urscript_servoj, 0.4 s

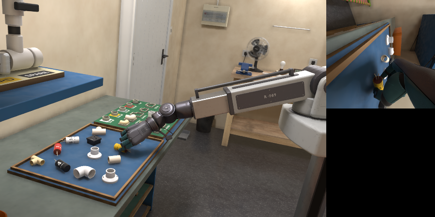R joints -1 71 120 53 -27 -123, 780 66 830, 67 -25 -70, 36 93 1, 6, tips 15 30 121, 15 67 123, 6 34 83, -8 31 75, -17 31 66. Torso joints 678. Base. Camera 622 1097 1337, 1 -95 -30, -99 -5 11
servoj([-0.0116, 1.2341, 0.120, 0.9183, -0.4662, -2.1460])
rq_move(239)
set_thumb([0.015, 0.030, 0.121])
set_index([0.015, 0.067, 0.123])
set_middle([0.006, 0.034, 0.083])
set_ring([-0.008, 0.031, 0.075])
set_little([-0.017, 0.031, 0.066])
set_torso([0.678])
set_base([0.000, 0.000, 0.0000])

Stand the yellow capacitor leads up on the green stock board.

servoj([-0.0002, 1.3248, 0.113, 0.7080, -0.5362, -1.8670])
rq_move(255)
set_thumb([0.016, 0.041, 0.118])
set_index([0.017, 0.056, 0.121])
set_middle([0.006, 0.032, 0.076])
set_ring([-0.008, 0.029, 0.068])
set_little([-0.016, 0.030, 0.059])
set_base([0.000, 0.000, -0.0001])
